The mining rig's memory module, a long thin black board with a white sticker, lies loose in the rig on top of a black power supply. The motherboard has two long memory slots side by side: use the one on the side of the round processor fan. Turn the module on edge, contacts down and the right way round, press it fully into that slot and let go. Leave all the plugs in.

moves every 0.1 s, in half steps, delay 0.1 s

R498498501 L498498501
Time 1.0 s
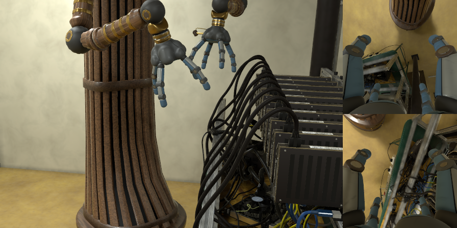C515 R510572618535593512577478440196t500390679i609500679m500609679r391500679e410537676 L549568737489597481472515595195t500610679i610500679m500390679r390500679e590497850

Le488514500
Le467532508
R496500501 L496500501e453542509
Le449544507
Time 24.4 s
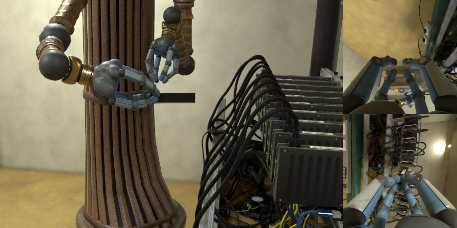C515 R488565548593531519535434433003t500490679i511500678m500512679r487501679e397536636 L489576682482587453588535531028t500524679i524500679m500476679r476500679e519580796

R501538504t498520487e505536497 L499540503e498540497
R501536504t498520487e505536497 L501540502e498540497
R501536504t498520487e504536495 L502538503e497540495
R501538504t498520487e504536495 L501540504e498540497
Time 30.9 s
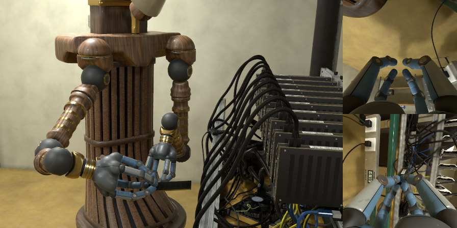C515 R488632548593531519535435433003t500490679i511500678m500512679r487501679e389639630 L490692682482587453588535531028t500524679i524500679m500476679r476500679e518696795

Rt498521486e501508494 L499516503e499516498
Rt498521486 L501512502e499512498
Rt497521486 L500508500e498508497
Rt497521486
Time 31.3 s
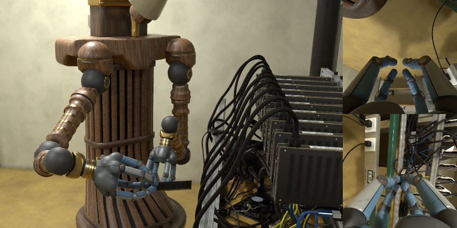C515 R488633548593531519535435433003t500490679i511500678m500512679r487501679e388641629 L489695682482587453588535531028t500524679i524500679m500476679r476500679e518699795

Rt497521486
Rt497521486
Rt497521486
Rt497521486
Rt497520487i472504479m510473481r524487484
R508498502t497518489i475504482m510476484r522488486
R523500502498500501500t498517490i477504484m510478485r520488488
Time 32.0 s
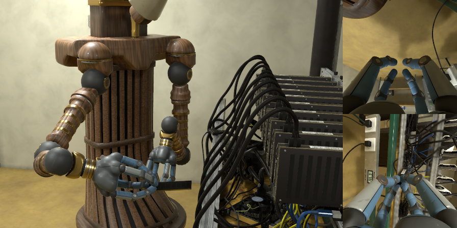C515 R488633548593531519535435433003t500490679i511500678m500512679r487501679e389641629 L489695682482587454588535531028t500524679i524500679m500476679r476500679e518699795

R542502501t498516490i478504484m510479486r518489488
R559502499t498515491i479504485m510480487r518489489
R567504499501500502500t498515491i479504486r517490489
R567504499t498514492i480504487m510481488r517490490
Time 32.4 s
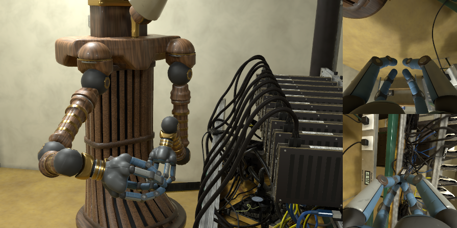C515 R499634548593532519536435434003t500490679i512500678m500512679r487501679e396640626 L489695682482587454588535531028t500524679i524500679m500476679r476500679e518699795

R562502503499498503500t498514492r516490490
R558498508498494504500t498514492m509481488
R554498510498494504500t498514491
R553500511498492504500t498514491m509482488e537474483
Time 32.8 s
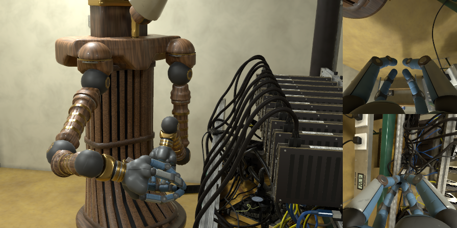C515 R512634548591534522540435435003t500489679i512500678m500512679r487501679e405636623 L489695682482587454588535531028t500524679i524500679m500476679r476500679e518699795

R550498510499492506500t498514491i481504487e537468480
R547496510499492506500t498514492e538468482
R544498509497492507500t498514493m509482489e542470484
R542498509497492507500t498514492e545470485
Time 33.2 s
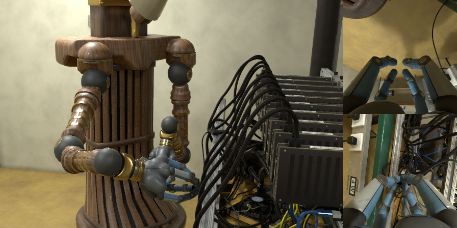C515 R523635550588538528547436438004t500489679i512500678m500512679r487501679e413629619 L489695682482587454588535531028t500524679i524500679m500476679r476500679e518699795

R539496508497492507500i483500490m500482489r518499489e543466486
R535496506496492508500
R532496505496492508500
R529498505496494508500
